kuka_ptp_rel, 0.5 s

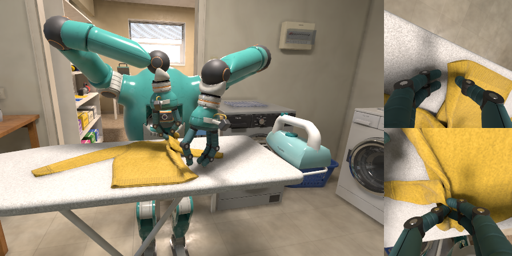R joints 149 54 -103 113 -59 65 7, 421 -14 942, 0 13 -99, -30 -95 -12, 0, tips 0 -5 145, 12 5 147, -12 6 145. L joints 137 49 -104 80 -59 67 -17, 592 42 920, 7 -20 -98, 34 -91 21, 24, tips 0 21 146, 12 -20 146, -12 -20 146. Torso joints 368. Camera 1115 -94 1165, -94 22 -28, 22 98 2

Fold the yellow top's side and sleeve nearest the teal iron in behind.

R: PTP_REL {A1 -0.23, A2 -0.23, A3 -0.07, A4 -0.11, A5 -0.24, A6 -0.19, A7 0.07}
L: PTP_REL {A1 0.26, A2 -7.75, A3 -1.61, A4 -9.16, A5 0.51, A6 6.28, A7 2.17}
L: GRIP(24.4)
